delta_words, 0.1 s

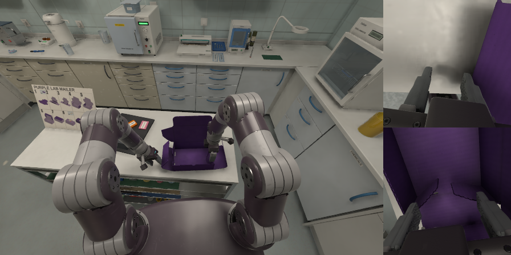R 111 731 419, 0 100 1, -4 -1 100, 89. L -204 770 373, 27 96 1, 96 -27 2, 47. Base. Camera 816, 0 77 64, 100 0 0

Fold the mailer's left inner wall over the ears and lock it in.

R left 1 down 11 near 1 tipaway 0 open 1 L right 21 up 13 away 1 tipright 9 open 1 B500500500
